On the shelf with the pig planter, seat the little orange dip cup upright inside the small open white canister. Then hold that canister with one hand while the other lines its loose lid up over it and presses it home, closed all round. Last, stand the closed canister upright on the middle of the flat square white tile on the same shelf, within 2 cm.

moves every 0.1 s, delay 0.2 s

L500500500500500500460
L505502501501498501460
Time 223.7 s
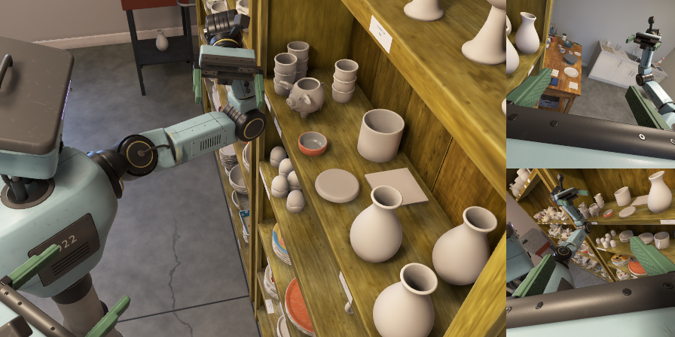C544 R445638342548518586582526449110e380692297 L491637438506520402402484490110e498700504

L512504502504495504460
L519506503506491506460
L525508504508488508460
L528510504509487509464
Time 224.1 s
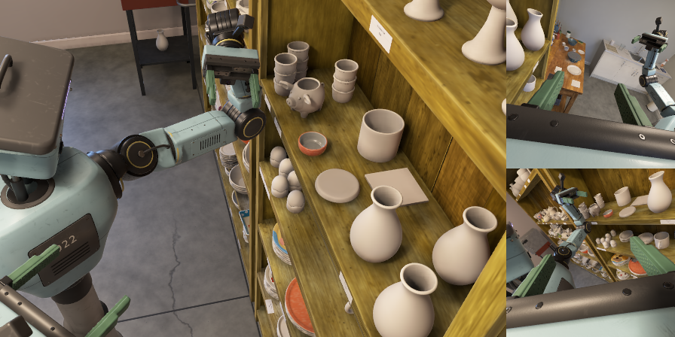C544 R445638341548518586582526449110e380692297 L495638438511524404403481485067e497699504

L529511504509486509500
L528511505509486509500
L527511506509486509500
L526511507509486509500
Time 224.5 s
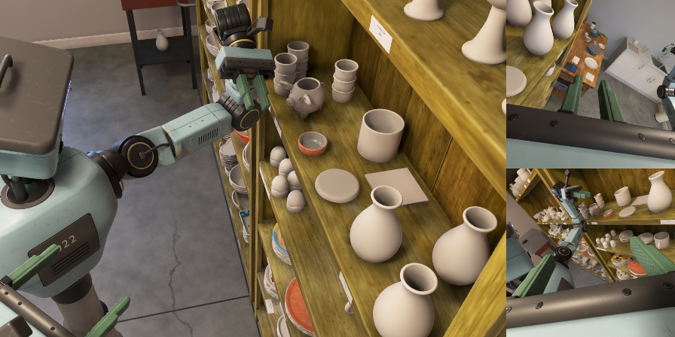C544 R445638342548518586582526449110e380692297 L507643440525539411411472463024e495695508

L524512508509487509500
L523513508509487509500
L523514509509486509500
L521515510509486509500
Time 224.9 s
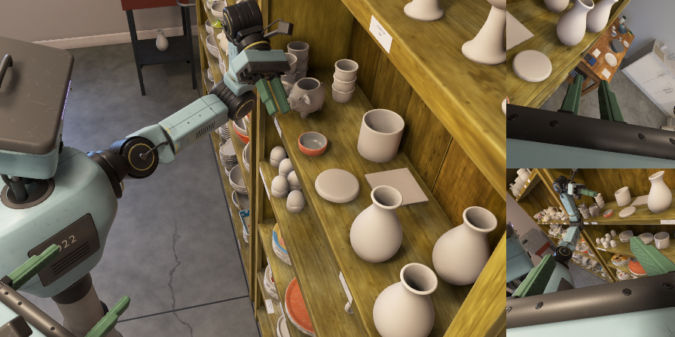C544 R445638342548518586582526449110e380692297 L517647442534552422423468445024e491688512

L520515510509487509500
L519516511510487509500
L517517512510486509500
L515518513509486509500
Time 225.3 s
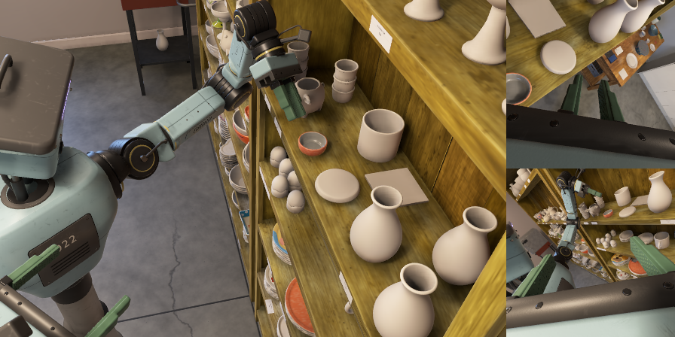C544 R445638342548518586582526449110e380692297 L527655447540569440443468425024e489682514

L514519515509487509500
L512519516509487508500
L510521516509487508500
L509522517509486509500
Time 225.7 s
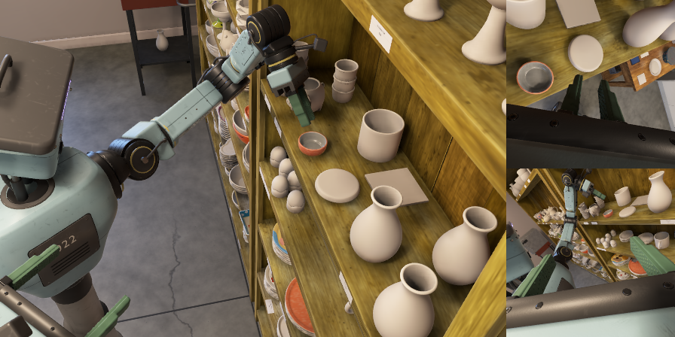C544 R445638341548518586582526449110e380692297 L533662452541580457461473412024e487676515

L508522517509486509500e497494501
L507523518509487509500e495491502
L506523518509487509500e494489502
L505522518509487509500e493486501
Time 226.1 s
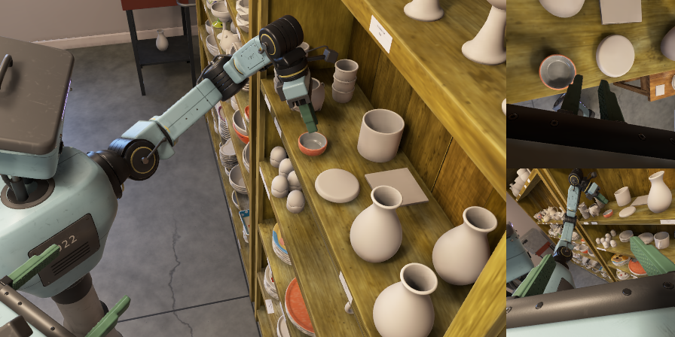C544 R445638341548518586582526449110e380692297 L538672460536591479486483403024e486674515

L505521517509488509500e492482500
L504517514507490507500e493482499
L503512510505492505500e495487499
L502507505503496502500e498493499
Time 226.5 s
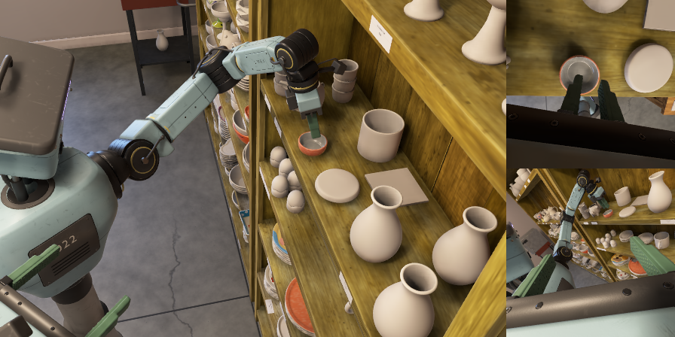C544 R445638342548518586582527449110e380692297 L540682468525597497506496400024e483669516

L501503502
hold
L500500500500500500500
hold
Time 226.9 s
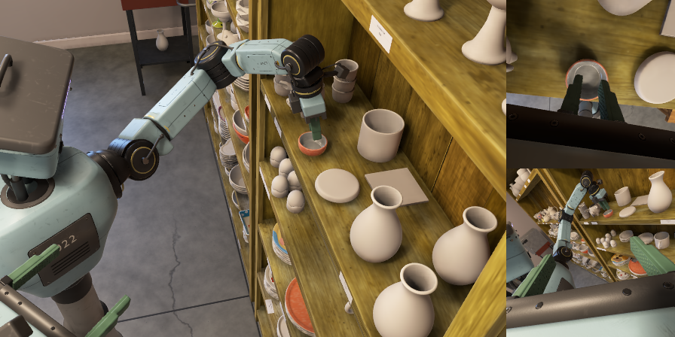C544 R445638342548518586582526449110e380692297 L541684470523597502511500401024e482665515

L499505500e498499501
L497512501e494501505
L496516502e492502507
L497515502e493502506
L499512501e495500504
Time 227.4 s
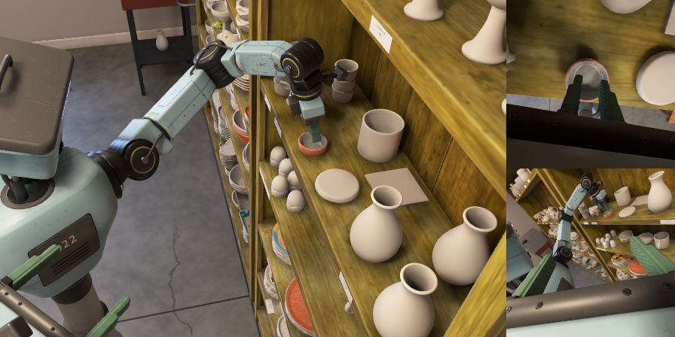C544 R445638341548518586582527449110e380692297 L541687470523597503511500401024e480665516

L500510500500500501522e496497502
L500507500e495494501
L500504500e495493500
L499502500e496494500
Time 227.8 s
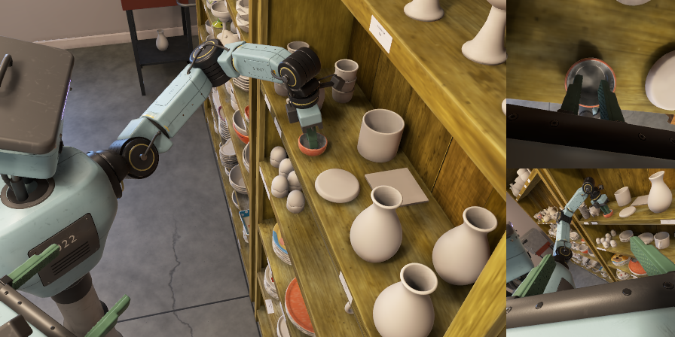C544 R445638342548518586582526449110e380692297 L540692471523597502511500401024e478665518

hold
L501496500e498494499
L501487500e497488496
L500482500
